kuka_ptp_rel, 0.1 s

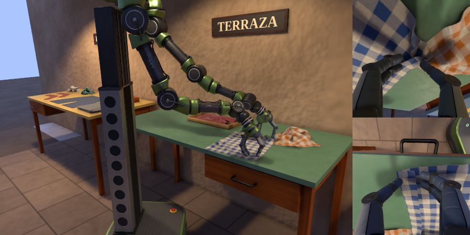R joints -10 13 71 -37 -53 -125, 616 -188 831, 8 -6 -99, -86 51 -10, 35, tips 0 -27 145, 12 25 146, -12 25 147. L joints -16 37 32 -30 -21 -131, 739 45 835, 20 -14 -97, 98 12 18, 35, tips 0 26 145, 12 -25 147, -12 -26 146. Torso joints 730. Base. Camera 410 -1423 1355, -13 96 -26, 99 12 -4

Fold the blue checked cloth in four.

R: PTP_REL {A1 -0.14, A2 -0.24, A3 0.86, A4 0.20, A5 -0.59, A6 -0.32}
L: PTP_REL {A1 0.15, A2 -0.22, A3 1.24, A4 2.17, A5 -1.29, A6 -2.27}
L: GRIP(35.0)
